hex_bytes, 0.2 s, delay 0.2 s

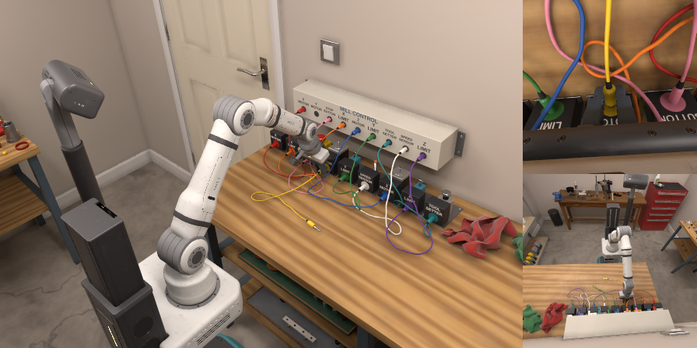R 122 1076 1479, 26 94 24, -69 0 72, 14. Base. Camera 1110, -5 59 81, 100 9 0

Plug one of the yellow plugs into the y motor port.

7D680080E800800800FFB800800800
